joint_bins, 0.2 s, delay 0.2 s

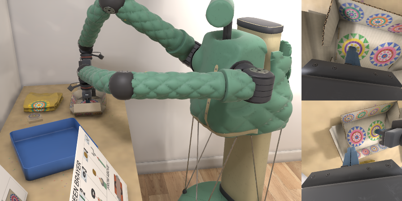R joints 128 -6 122 117 67 67 105, 564 -581 115, 8 24 -97, 30 92 25, 0. L joints 94 -15 -102 78 -84 78 -106, 616 -422 14, 0 0 -100, -31 -95 0, 0. Torso joints 506. Base. Camera 1042 1259 825, -39 -82 -41, -90 43 0

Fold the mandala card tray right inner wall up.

130 127 129 129 125 124 110 23 135 128 130 130 134 130 155 35 129 128 128 128
